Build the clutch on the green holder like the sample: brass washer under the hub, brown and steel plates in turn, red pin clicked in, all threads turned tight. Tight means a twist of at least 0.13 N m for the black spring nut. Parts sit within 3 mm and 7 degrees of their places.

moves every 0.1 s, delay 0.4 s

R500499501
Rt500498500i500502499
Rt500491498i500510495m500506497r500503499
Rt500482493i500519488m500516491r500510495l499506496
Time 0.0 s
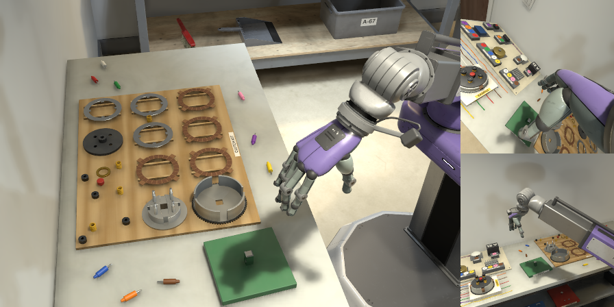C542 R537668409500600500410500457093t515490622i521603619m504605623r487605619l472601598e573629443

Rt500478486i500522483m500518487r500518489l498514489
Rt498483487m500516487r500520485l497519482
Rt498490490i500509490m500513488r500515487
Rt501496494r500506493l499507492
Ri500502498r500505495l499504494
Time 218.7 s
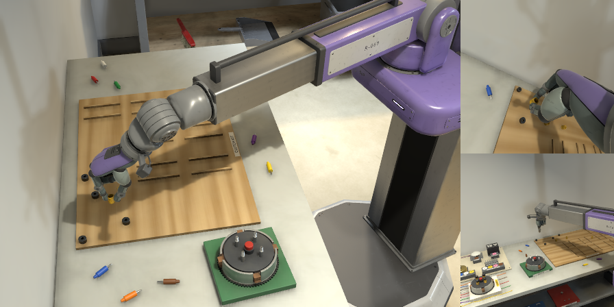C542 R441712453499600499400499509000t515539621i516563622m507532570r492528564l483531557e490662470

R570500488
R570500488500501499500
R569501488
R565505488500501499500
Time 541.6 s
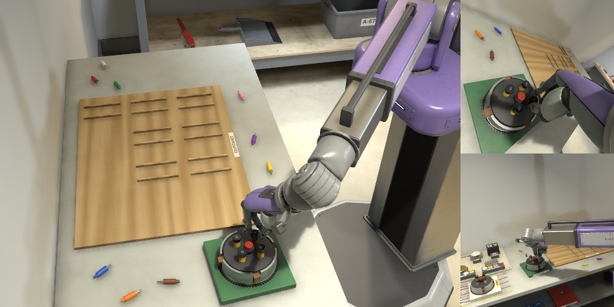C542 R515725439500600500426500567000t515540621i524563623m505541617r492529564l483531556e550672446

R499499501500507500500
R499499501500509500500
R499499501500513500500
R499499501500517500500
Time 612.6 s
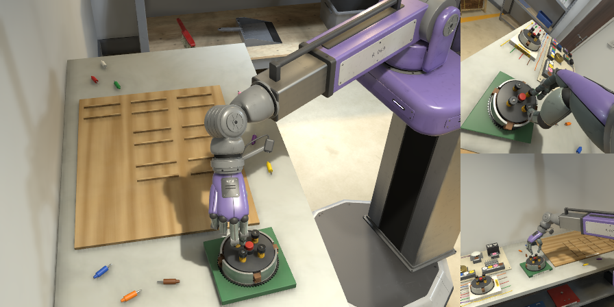C542 R504720435500600500502500400029t514526621i524569623m506570623r491532578l482532570e517668478

R501499502
R500499502500500500500
hold
R500499501
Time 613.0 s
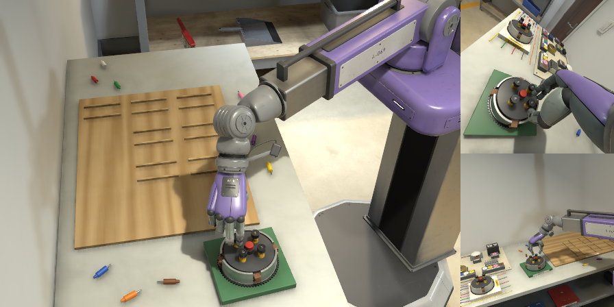C542 R503722436500600500490500400029t514526621i524569623m506570623r491532578l482532570e521670481

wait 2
R500501501
R500504501
R500506501
R500506501
R500504501
hold
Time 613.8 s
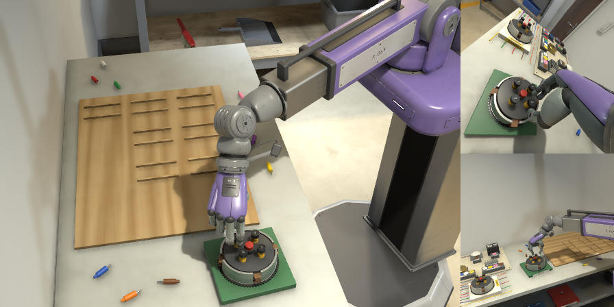C542 R503722437500600500490500400029t514526621i524569623m506570623r491532578l482532570e522670481

R500499501
hold
hold
Rt501502501i500496500m500496500
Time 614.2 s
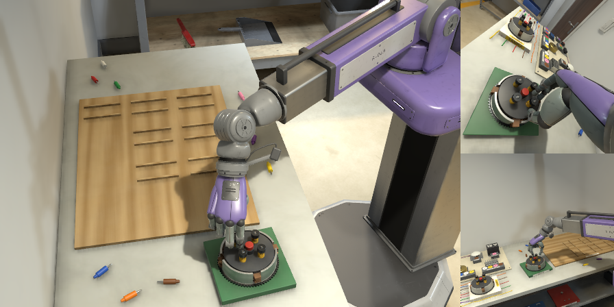C542 R503725437500600500490500400029t514526621i524569623m506570623r491532578l482532570e521672481

Rt501504501i500495500m500494500
Ri500494500m500494500
Rt500505500i500494500m500494500
Rt500506499i500495499m500494499
Ri500498500m500494500
Rt500505500i500501500m500495500
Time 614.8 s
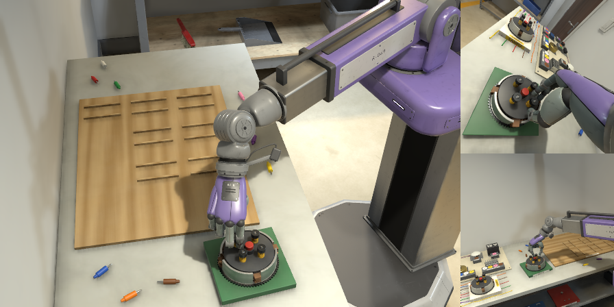C542 R503725436500600500490500400024t515527622i524566623m506566623r491532578l482532570e521672481

Rt500499500m500495500
Rm500494499
Rt501508497i499495499m500495497
Rt503525489i498486496m499488493r500499496l501500498
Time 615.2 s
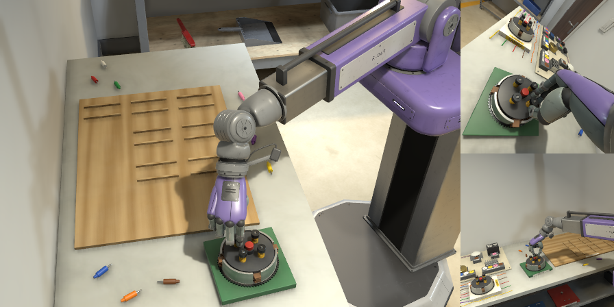C542 R503725436500600500490500400012t515533622i524562623m506559623r491532578l482532570e521672481

Rt503528488i498485496m499487493l501499496
Rt505529486i497484495m499487493r500499496l502499496
Rt507530484i496480493r500499496l502499496
R501499500500501500500t508532481i495477492m499491494r500499496l501500496
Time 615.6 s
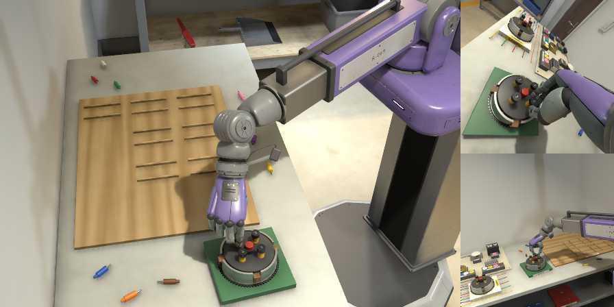C542 R503725436500600500490500400011t515533622i524562623m506555623r491532578l482532570e521672481

R501499500t510534478i495474490m499491494r500499496l501499496
R501499500500502500500t511535476i496472489m499491493r500499496l501499496
R501499500500504500500t512538475i497469488m499489493r500499496l501500496
R501499500499506500500t511537476i494470488r500499496
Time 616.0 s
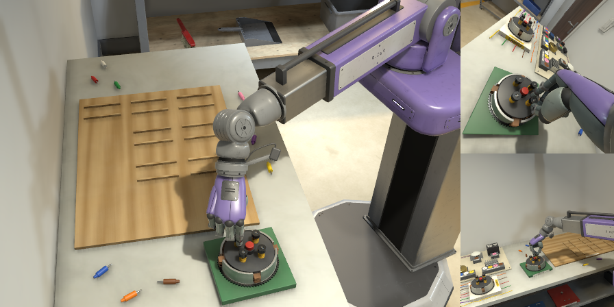C542 R503725437500600500490500400000t513539620i524562623m506545618r492531575l483531566e521672481

R501499500500507500500t511538475m499488493r500499496
R501499500500508500500r500500496l500501499
R501499500500509500500
R502499500499510500500
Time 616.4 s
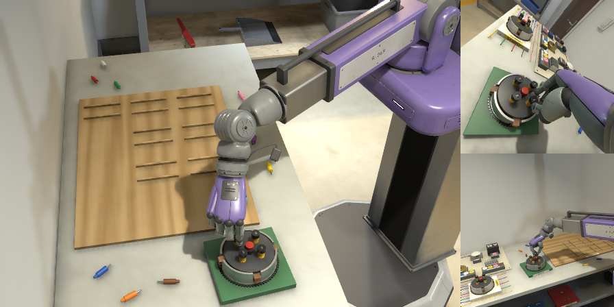C542 R503725437500600500487500401000t512540620i525562623m505544617r492529570l484530560e522672481

R502499500500510500500t511539474r500500497
R502499500500511500500
R501499500500512500500
R501499500500514500500t513539474i493471488
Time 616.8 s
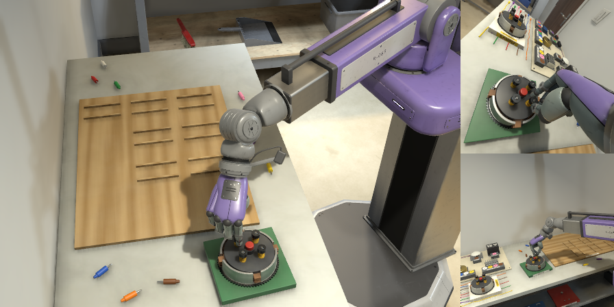C542 R503725437500600500479500402000t513539621i526561623m505543618r492529566l484531557e525672481

R502499500500515500500
R502499500500514500500
R502499500500511500500
R503499500500508500500
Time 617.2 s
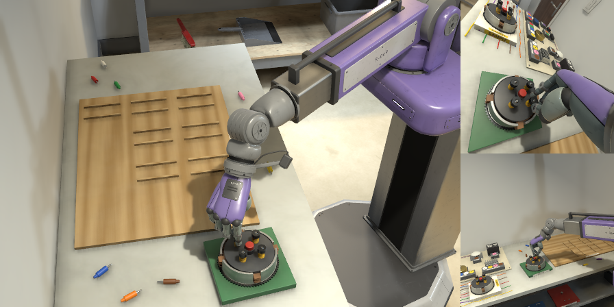C542 R503725437500600500463500407000t512540620i526560622m505543618r492529565l483531557e528672481

R504500500500507500500
R504500500500506500500
R504500499500506500500
R504500499500508500500
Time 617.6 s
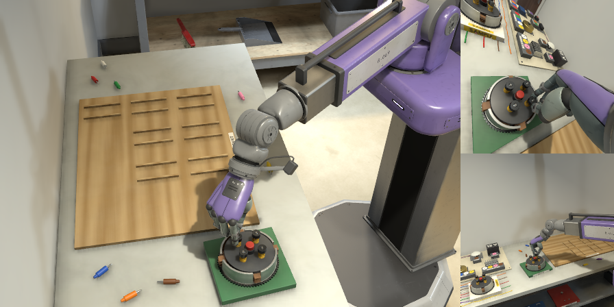C542 R503725437500600500448500415000t513540620i523560622m505543618r492529565l483531557e532672480

R504500499500512500500
R505500499500513500500t509540472i495474489m499488491
R502499500500497500500
Rt508537474i496477490m498486491
